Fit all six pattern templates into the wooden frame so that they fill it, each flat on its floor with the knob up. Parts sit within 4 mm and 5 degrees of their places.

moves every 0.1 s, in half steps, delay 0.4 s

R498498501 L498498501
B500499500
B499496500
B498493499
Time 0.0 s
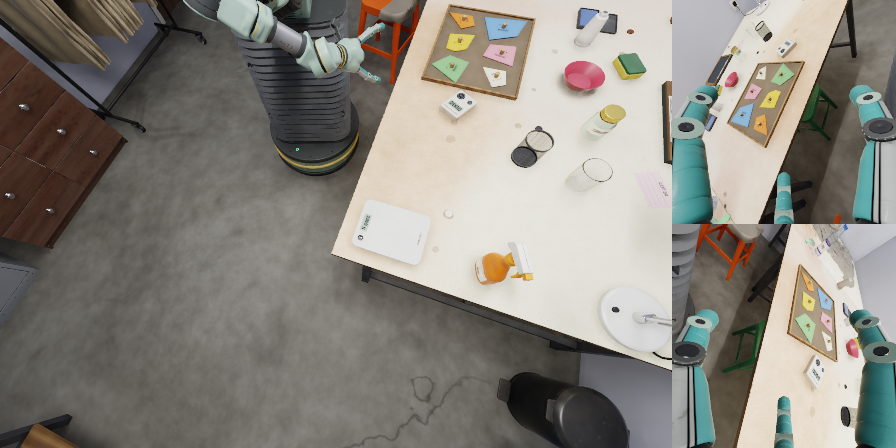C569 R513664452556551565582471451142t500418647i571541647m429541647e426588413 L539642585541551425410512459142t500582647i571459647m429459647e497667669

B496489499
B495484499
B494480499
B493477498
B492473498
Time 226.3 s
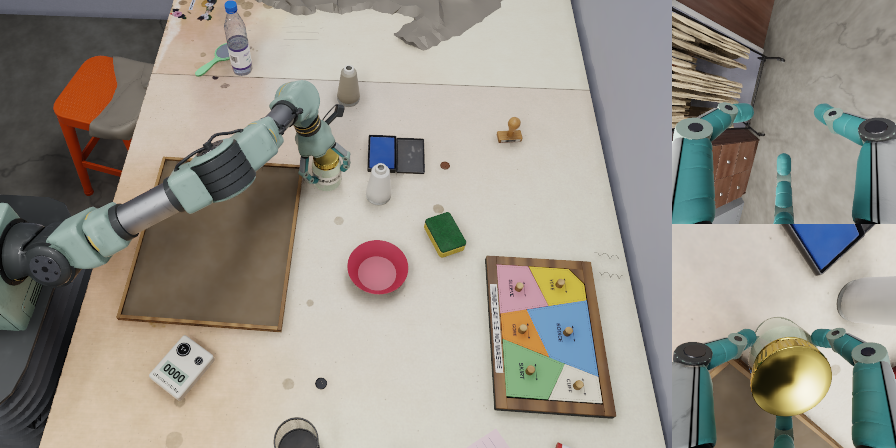C558 R496794472524597500527494404067t500459646i535520647m464521647e452715412 L181774481428561534565540565073t500545646i539478646m461478646e263790480

R492458416
R492470384
R490480364
R489488354
R487494351
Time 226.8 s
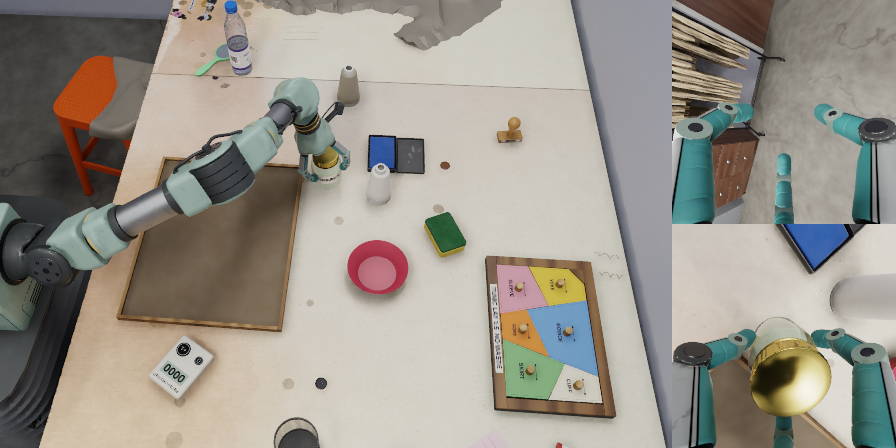C558 R496788467524597501527494404066t500459646i535520646m463521647e452712404 L181774481428561533565540565073t500545646i539478646m461478646e263790480

R489496348
R488498346
R492496344
R492498346m521489493
R496498346
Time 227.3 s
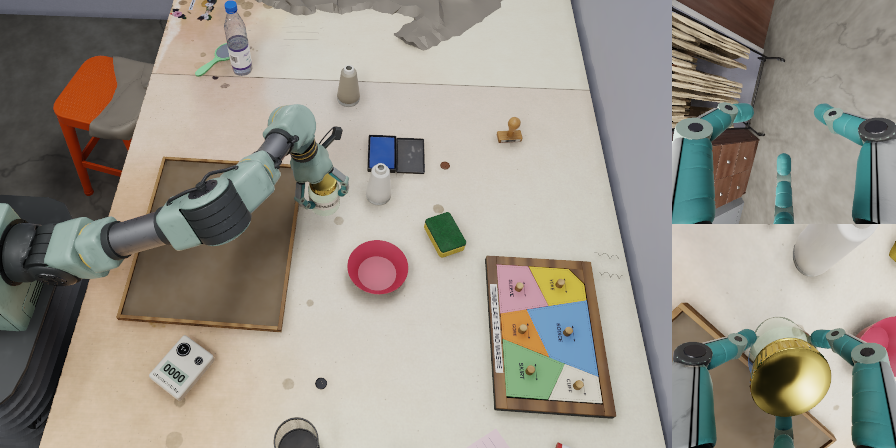C558 R495786443524597501527494404066t500459646i535520646m463521647e451708379 L181774480428561534565540565073t500545646i539478646m461478646e263790480

R501498347
R509496348
R519496349
R531496354
R546496357
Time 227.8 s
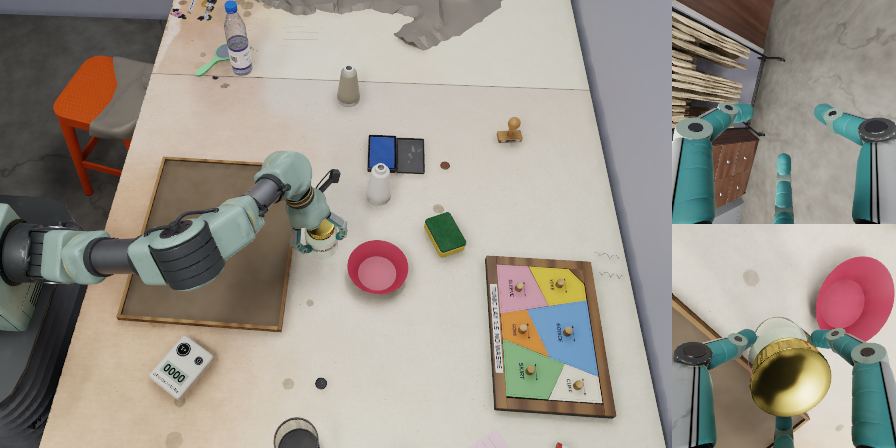C558 R494786415524597501527494404066t500459646i535520646m464521646e442703357 L181774480428561534565540565073t500545646i539478646m461478646e263790480

R559498363e485528447
R571498370e498536460
R586498379e514544476
R597500388
R604500395
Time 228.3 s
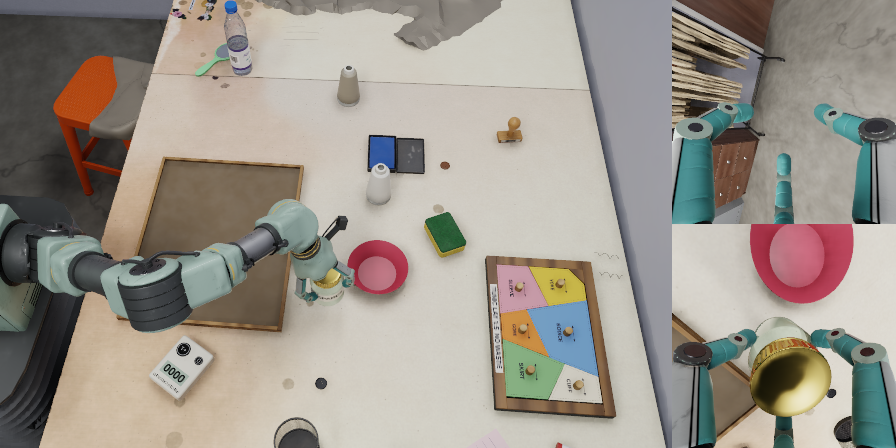C558 R499786387524597501527494404066t500459646i535520646m464521646e434704342 L181774480428561534565540565073t500545646i539478646m461478646e263791480

R607502401
R603504407
R594508416
R576516434
R557522452
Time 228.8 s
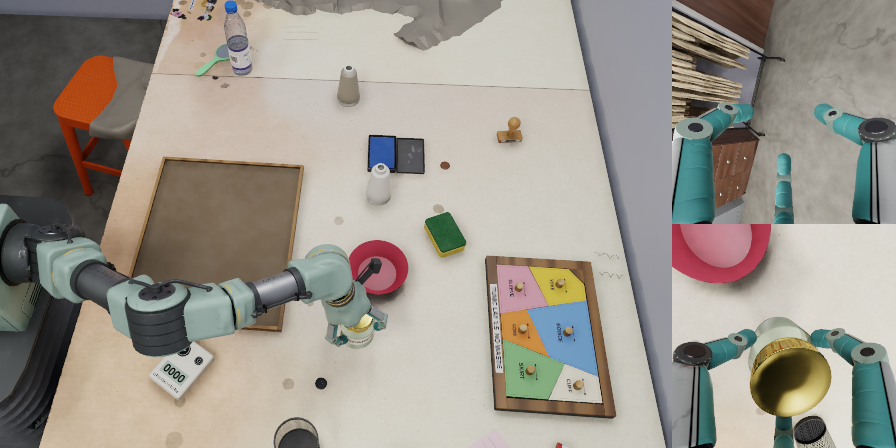C558 R516786364523597501527494404066t500459646i535520646m464521646e439714341 L181774480428561534565540565073t500545646i539478646m461478646e263791480

R535526470
R518524484
R507518493
R502514496
hold
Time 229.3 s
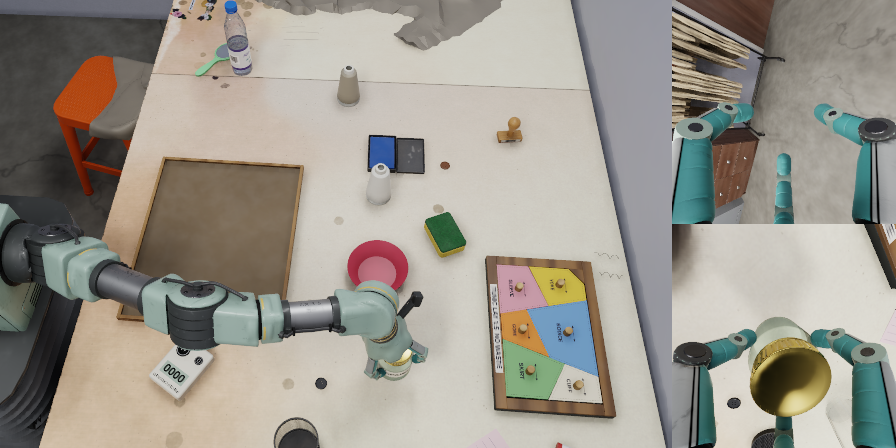C558 R532790351523597501527495404066t500459646i535520646m464521646e449726348 L181774481428561534565540565073t500545646i539478646m461478646e263791480

hold
hold
hold
hold
Rt500508499i490494498m511495498
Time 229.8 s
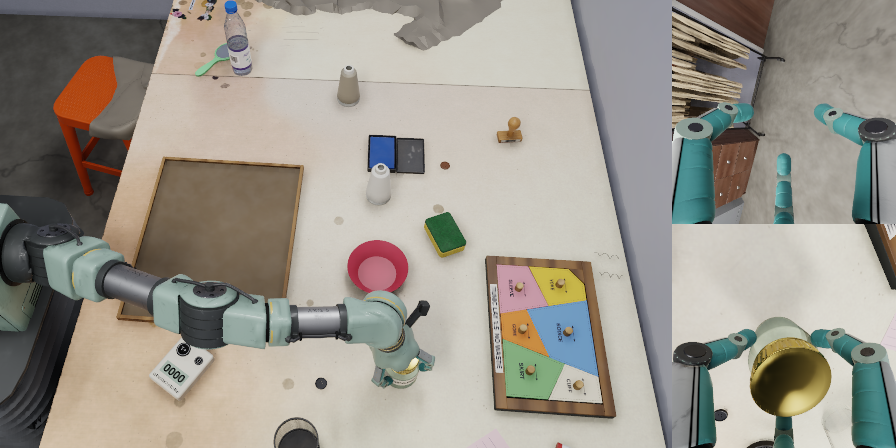C558 R534794349524597501527494404066t500459646i535520646m464521646e450729349 L181774480428561534565540565073t500545646i539478646m461478646e263791480

R498498498t500499500i499500500m501500500
Rt500498500i501501500m499501500
Rt500498500i502501500m498501500
Rt500497500i503502500m497502500
Rt500493500i507504500m493504500
Rt500485500i514508500m487507500
Rt500479500i519511500m482511500
Rt500481500i517510500m484510500
hold
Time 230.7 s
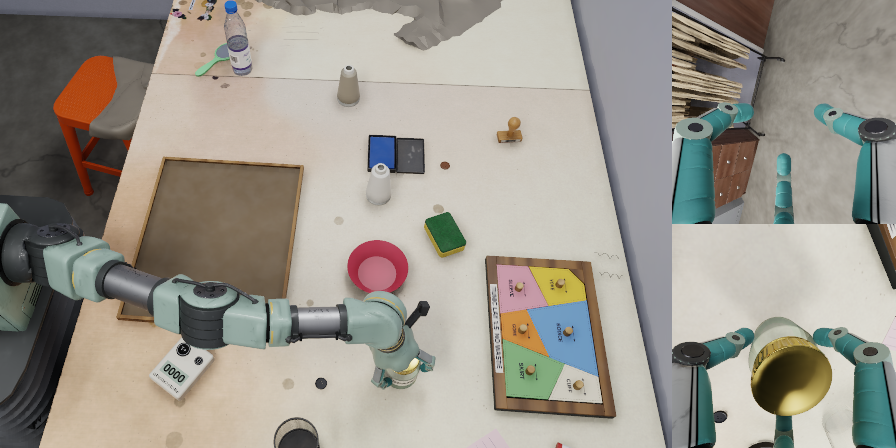C558 R534794349524597500527494404074t500455647i538522647m461523647e450729349 L181774480428561534565540565073t500545646i539478646m461478646e263791480

hold
hold
hold
Rm499500500
hold
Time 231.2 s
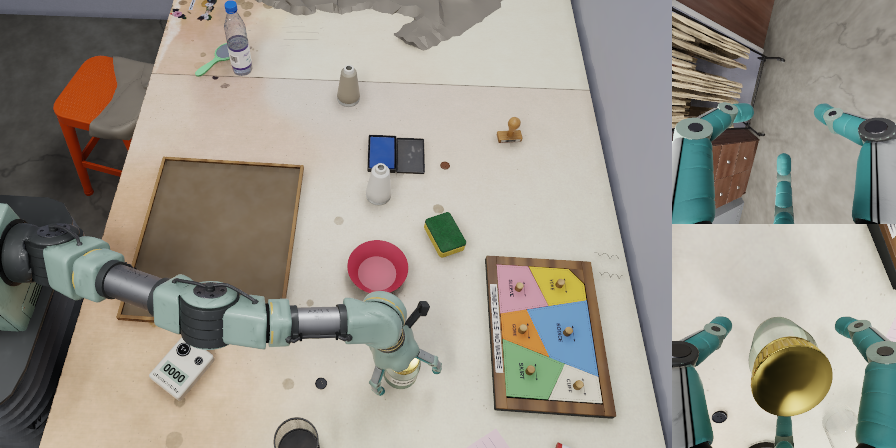C558 R534794349524597500527494404123t500430647i560535647m440535647e450729349 L181774480428561534565540565073t500545646i539478646m461478646e263791480

hold
R496494498
R496488498
R498478498
R498462500
R498446500
R498428500
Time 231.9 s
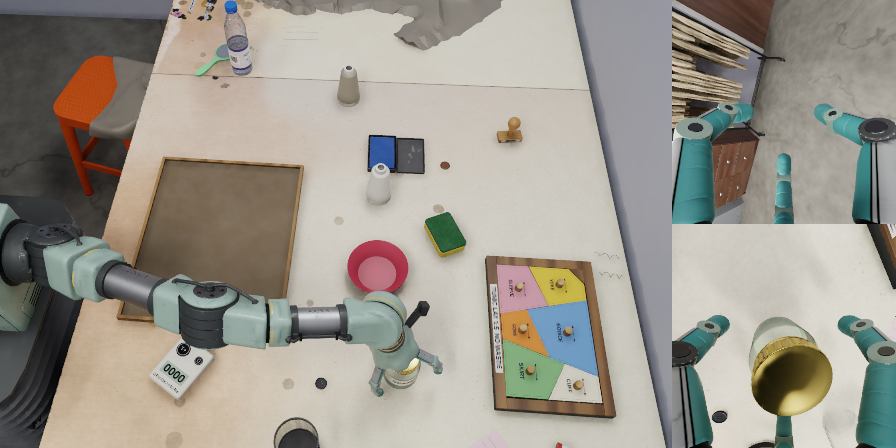C558 R534794349524597500527494404125t500429647i561535647m439535647e450729349 L181774480428561534565540565073t500545646i539478646m461478646e263791480

R496418498500500496500
R492410501501500490500
R487416507500500482500
R479428514499498474500
R474440521499496468500e431442433
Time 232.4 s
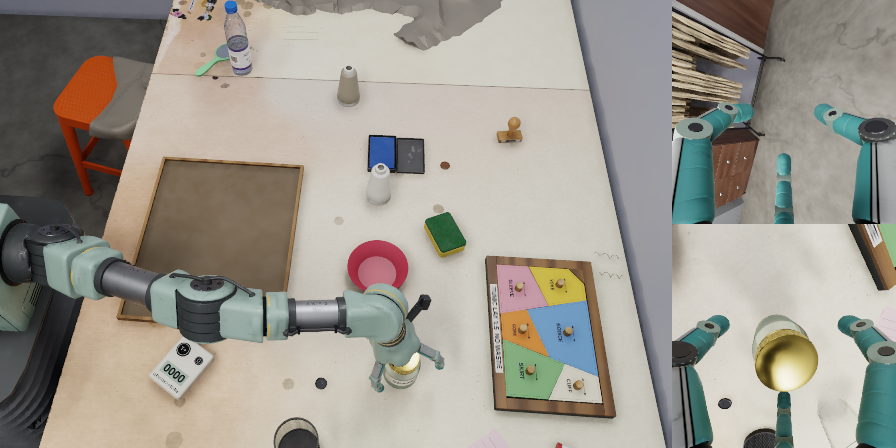C558 R534784350524597500527494404125t500429647i561535647m439535647e449724351 L181774481428561534565540565073t500545646i539478646m461478646e263791480

R471450527501494466500
R467458533500492464500
R462464542498492462500
R455470551498490462500
R450474559496488462500
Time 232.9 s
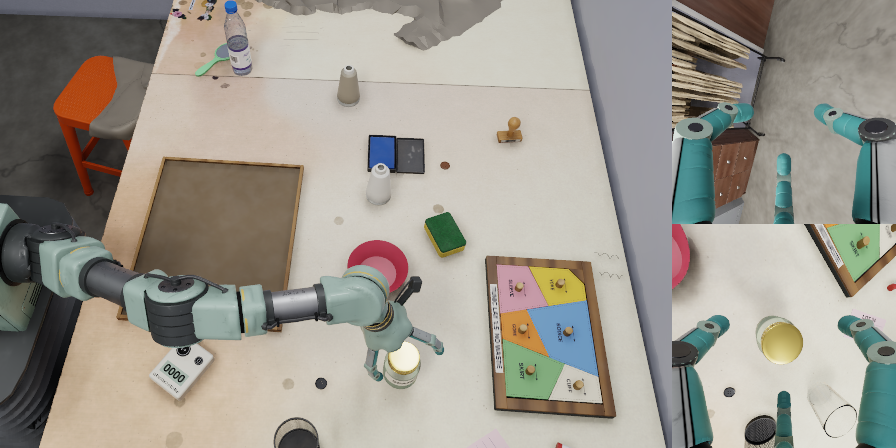C558 R531771352539592499526488404125t500429647i561535647m439535647e439712341 L181774480428561534565540565073t500545646i539478646m461478646e263791480

R446478564496486462500
R445482570497486466500e456488464
R443486574497484468500e471526451
R445488576497484470500e485548449
R451488569495486474500e492542465
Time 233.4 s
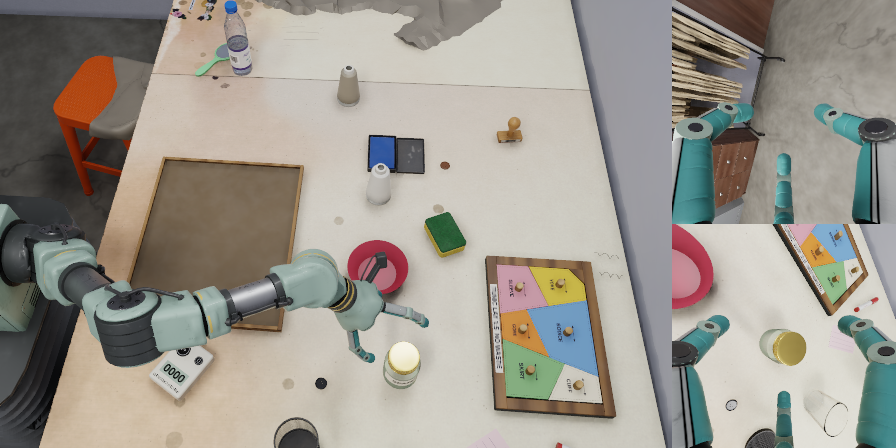C558 R524765362561579500528478407125t500429647i561535647m439535647e426703333 L181774480428561534565540565073t500545646i539478646m461478646e263791480

R458488561496488478500e498524482
R468490545497492486500e501510494
R481494528
hold
hold
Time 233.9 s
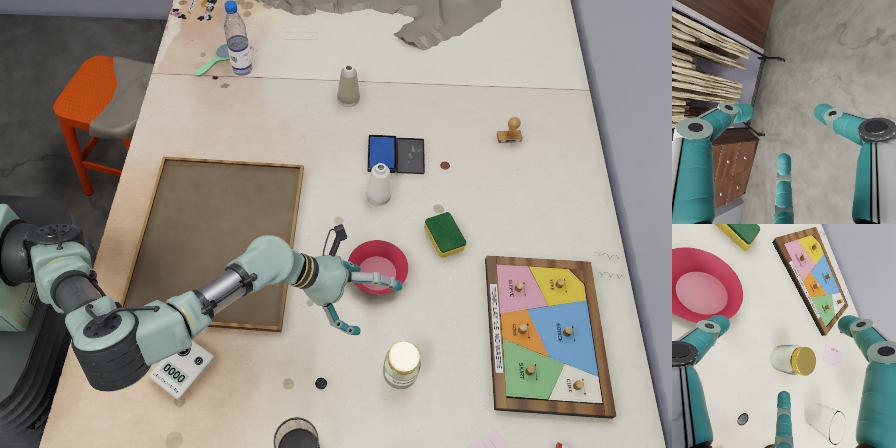C558 R515763376574567504532470410125t500429647i561535647m439535647e421708326 L181774480428561534565540565073t500545646i539478646m461478646e264791480

hold
hold
hold
hold
hold
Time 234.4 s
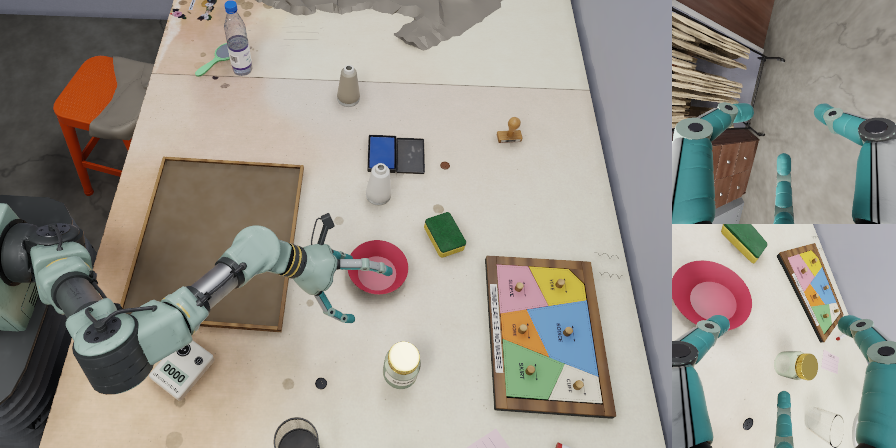C558 R513763379576565505533468411125t500429647i561535647m439535647e422709326 L181774480428561534565540565073t500545646i539478646m461478646e264791480

hold
hold
hold
hold
hold
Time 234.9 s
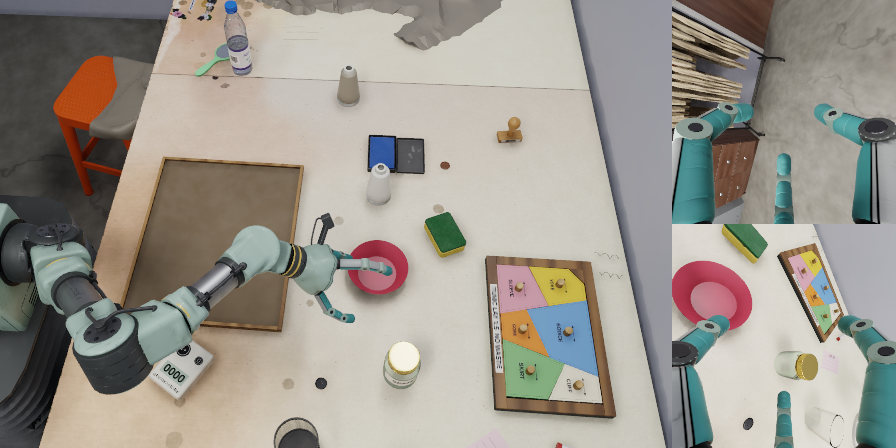C558 R513763380576565505533468411125t500429647i561535647m439535647e422709326 L181774480428561534565540565073t500545646i539478646m461478646e264791480

hold
hold
hold
hold
hold
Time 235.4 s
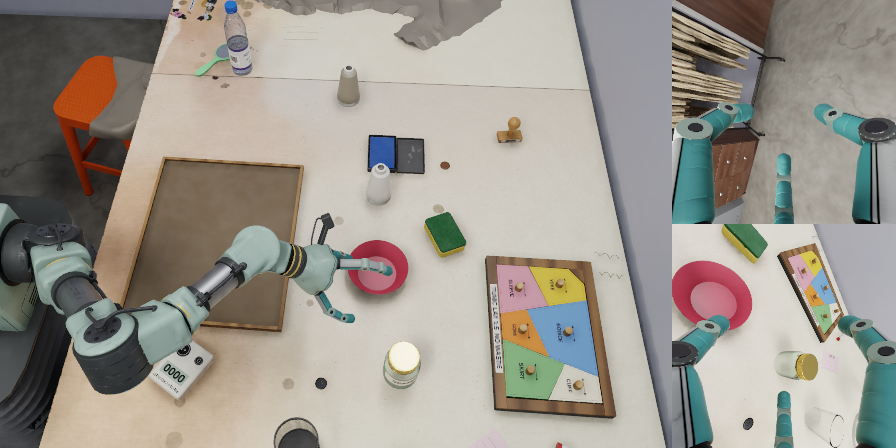C558 R513763380576565505533468411125t500429647i561535647m439535647e422709326 L181774480428561534565540565073t500545646i539478646m461478646e264791480

done
